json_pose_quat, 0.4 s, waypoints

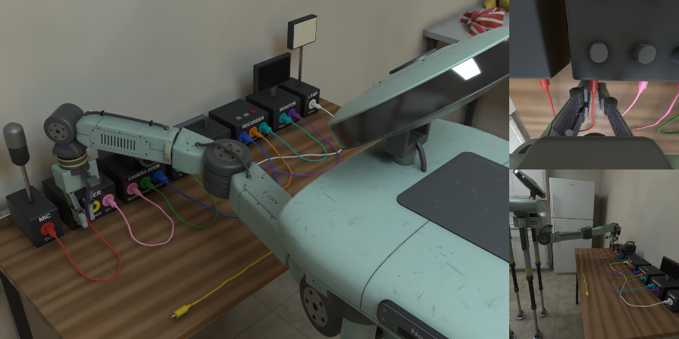R 882 134 56, -1 -1 -100, 3 -100 0, 12. Base. Camera -182 580 905, 61 -57 -55, -68 -73 0
{"arm": {"position": [0.882, 0.134, 0.056], "rotation": [0.003, 1.000, 0.016, -0.006], "gripper": 0.012}, "base": [0.000, 0.000, 0.000]}

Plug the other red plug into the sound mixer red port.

{"arm": {"position": [0.897, 0.135, 0.055], "rotation": [0.002, 1.000, 0.016, 0.002], "gripper": 0.000}}
